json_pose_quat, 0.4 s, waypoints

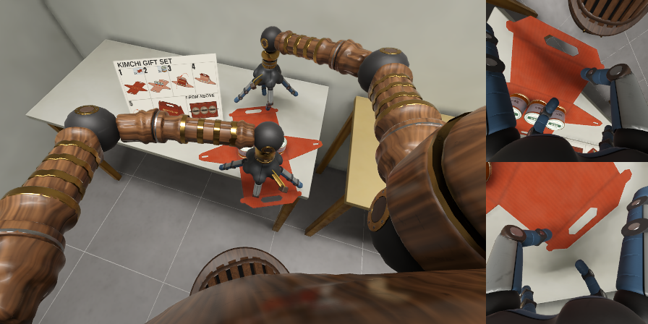R 800 -363 865, -5 0 -100, 98 -18 -5, 72, tips 0 -53 179, 140 0 163, 0 39 171, -143 0 160. L 415 -191 880, 6 -1 -100, -85 52 -6, 67, tips 0 50 179, 146 0 158, 0 -38 169, -146 0 157. Base. Camera 101 -23 1622, 47 -15 -87, -31 -95 0
{"right": {"position": [0.800, -0.363, 0.865], "rotation": [0.018, -0.769, -0.639, 0.019], "gripper": 0.072, "thumb": [0.000, -0.053, 0.179], "index": [0.140, 0.000, 0.163], "middle": [0.000, 0.039, 0.171], "ring": [-0.143, 0.000, 0.160]}, "left": {"position": [0.415, -0.191, 0.880], "rotation": [0.024, -0.488, 0.872, -0.021], "gripper": 0.067, "thumb": [0.000, 0.050, 0.179], "index": [0.146, 0.000, 0.158], "middle": [0.000, -0.038, 0.169], "ring": [-0.146, 0.000, 0.157]}, "base": [0.000, 0.000, 0.000]}

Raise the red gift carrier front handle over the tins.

{"right": {"position": [0.800, -0.362, 0.840], "rotation": [0.022, -0.769, -0.639, 0.021], "gripper": 0.050, "thumb": [0.000, -0.035, 0.165], "index": [0.146, 0.000, 0.157], "middle": [0.000, 0.034, 0.163], "ring": [-0.146, 0.000, 0.158]}, "left": {"position": [0.365, -0.169, 0.875], "rotation": [0.030, -0.542, 0.839, -0.027], "gripper": 0.050, "thumb": [0.000, 0.036, 0.167], "middle": [0.000, -0.034, 0.163]}}
